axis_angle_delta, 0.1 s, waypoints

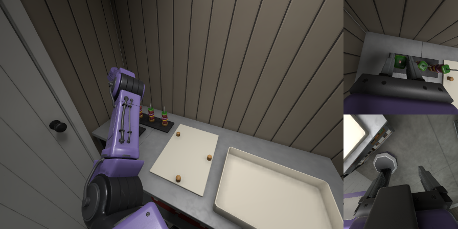R 374 -403 356, 0 0 -100, 0 -100 0, 94. L 363 853 204, 52 28 -81, 48 -88 1, 34. Base. Head 55 36. Camera 100 72 620, 47 66 -59, 82 -58 0

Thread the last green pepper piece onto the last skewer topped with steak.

right position: 0.0 -0.1 0.0
left position: 0.0 0.2 -0.2; rotation: 0.98 -0.20 0.04 0.3; gripper: 3.1
base: 0.0 0.0 0.0
head: -0.9 -0.3
